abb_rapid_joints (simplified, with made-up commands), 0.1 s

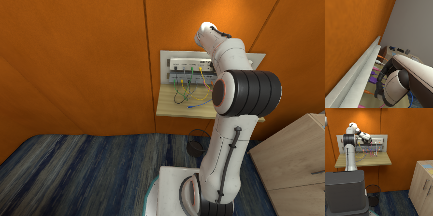R joints 0 20 74 -72 94 79, 702 -164 1041, 26 -11 -96, -10 -99 8, 0, tips 22 57 156, 26 75 157, 9 64 89, -15 61 80, -31 59 72. Torso joints 353. Base. Camera 19 161 1418, 67 4 -74, 7 -100 0
MoveAbsJ [0.3,19.5,74.5,-72.3,93.7,78.7], v10, fine, tool0;
g_MoveTo 0.0;
Set_thumb [21.5,56.7,155.5];
Set_index [26.4,75.4,157.4];
Set_middle [9.4,64.4,88.8];
Set_ring [-14.8,61.0,79.9];
Set_little [-31.4,59.3,72.4];
Set_torso [353.4];
Set_base [0.0,0.0,0.0];

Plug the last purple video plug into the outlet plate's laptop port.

MoveAbsJ [0.2,21.1,72.2,-72.5,94.2,78.1], v100, fine, tool0;
Set_thumb [27.3,76.2,144.3];
Set_index [30.2,56.3,145.4];
Set_middle [9.4,64.4,88.7];
Set_ring [-14.2,61.5,79.0];
Set_little [-30.9,59.3,72.9];
Set_base [-0.1,0.0,0.0];
